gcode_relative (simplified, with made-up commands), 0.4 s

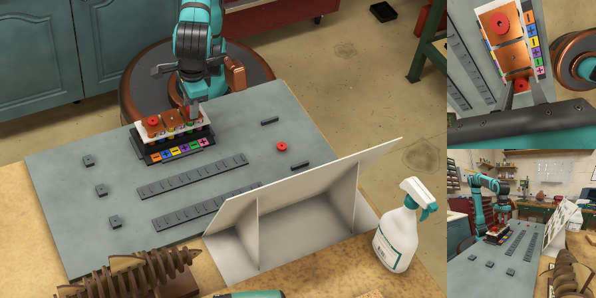R 595 -180 108, 1 0 -100, -99 -11 -1, 32. Base. Camera 1774 -478 1411, -61 20 -77, 26 96 5

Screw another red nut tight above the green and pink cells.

G91 G1 X-0.2 Y-0.4 Z-0.1 A0.0 B-0.2 C-24.2 S0.5
